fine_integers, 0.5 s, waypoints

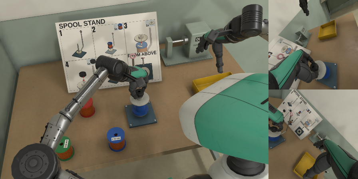R 471 -160 251, 0 0 -100, 100 0 0, 96, tips 15 -12 123, 21 106 124, 4 106 125, -13 107 122, -28 104 102. L 539 71 131, -1 -2 -100, -45 89 -1, 14, tips 15 -27 124, 15 -68 125, 7 -43 66, -10 -40 58, -21 -40 53. Base. Camera -39 310 795, 65 -25 -72, -40 -91 -5
47073,-16044,25074,-22221,-22199,16,9600,1492,-1202,12307,2112,10563,12425,394,10631,12533,-1256,10666,12163,-2816,10434,10224,53928,7140,13148,7234,-30472,207,1393,1489,-2669,12407,1529,-6798,12499,651,-4324,6620,-955,-4024,5841,-2121,-4032,5319,0,0,0

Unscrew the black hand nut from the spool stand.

47076,-16052,25072,-22223,-22200,11,9600,1492,-1200,12307,2113,10562,12425,393,10631,12533,-1256,10666,12164,-2816,10434,10224,53961,7140,13104,11722,-29049,232,17,1583,-3574,12132,1619,-5873,12242,651,-4426,6312,-1040,-4101,5699,-2145,-4181,5055,4,0,0
